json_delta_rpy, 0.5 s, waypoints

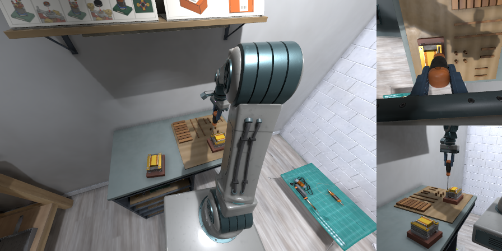R 487 -105 270, 0 -1 -100, 99 14 0, 31. Base. Camera 2 136 749, 67 -11 -73, -17 -99 0

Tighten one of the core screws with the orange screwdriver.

{"arm": {"position": {"x": 0.0, "y": -0.5, "z": -5.2}, "rotation": {"roll": 0.3, "pitch": -0.1, "yaw": -3.9}, "grip": 0.19}}
